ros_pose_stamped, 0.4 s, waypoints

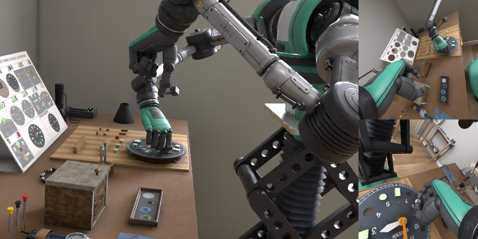R 380 -49 816, 1 0 -100, -50 86 0, 3, tips 17 34 106, 19 58 108, 7 45 63, -10 43 56, -22 42 51. L 401 230 1062, 0 0 -100, -57 82 0, 17, tips 15 -24 124, 15 -69 126, 7 -43 74, -10 -40 66, -21 -39 60. Base. Camera 386 1011 1206, -5 -97 -26, -99 3 10
right_pose: {position: {x: 0.3801, y: -0.0488, z: 0.8161}, orientation: {x: -0.261, y: 0.965, z: 0.000, w: 0.003}}
right_gripper: {position: 0.0027}
right_thumb: {thumb_x: 0.0173, thumb_y: 0.0338, thumb_z: 0.1060}
right_index: {index_x: 0.0188, index_y: 0.0581, index_z: 0.1083}
right_middle: {middle_x: 0.0067, middle_y: 0.0449, middle_z: 0.0634}
right_ring: {ring_x: -0.0101, ring_y: 0.0431, ring_z: 0.0561}
right_little: {little_x: -0.0219, little_y: 0.0420, little_z: 0.0510}
left_pose: {position: {x: 0.4008, y: 0.2303, z: 1.0624}, orientation: {x: 0.298, y: -0.955, z: 0.001, w: 0.003}}
left_gripper: {position: 0.0173}
left_thumb: {thumb_x: 0.0152, thumb_y: -0.0239, thumb_z: 0.1241}
left_index: {index_x: 0.0154, index_y: -0.0695, index_z: 0.1258}
left_middle: {middle_x: 0.0066, middle_y: -0.0430, middle_z: 0.0738}
left_ring: {ring_x: -0.0099, ring_y: -0.0401, ring_z: 0.0662}
left_little: {little_x: -0.0212, little_y: -0.0388, little_z: 0.0598}
base: {forward: 0.0000, left: 0.0000, turn_left: 0.000}

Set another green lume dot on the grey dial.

right_pose: {position: {x: 0.3801, y: -0.0468, z: 0.8141}, orientation: {x: -0.261, y: 0.965, z: -0.011, w: 0.003}}
right_gripper: {position: 0.0000}
right_thumb: {thumb_x: 0.0179, thumb_y: 0.0377, thumb_z: 0.1041}
right_index: {index_x: 0.0196, index_y: 0.0528, index_z: 0.1053}
right_middle: {middle_x: 0.0067, middle_y: 0.0449, middle_z: 0.0637}
right_ring: {ring_x: -0.0102, ring_y: 0.0433, ring_z: 0.0558}
right_little: {little_x: -0.0215, little_y: 0.0421, little_z: 0.0512}
left_pose: {position: {x: 0.4015, y: 0.2298, z: 1.0624}, orientation: {x: 0.298, y: -0.955, z: 0.001, w: 0.003}}
left_gripper: {position: 0.0176}
left_index: {index_x: 0.0153, index_y: -0.0692, index_z: 0.1257}
left_middle: {middle_x: 0.0066, middle_y: -0.0431, middle_z: 0.0740}
left_ring: {ring_x: -0.0099, ring_y: -0.0402, ring_z: 0.0656}
left_little: {little_x: -0.0210, little_y: -0.0387, little_z: 0.0598}
base: {forward: -0.0001, left: -0.0002, turn_left: -0.001}
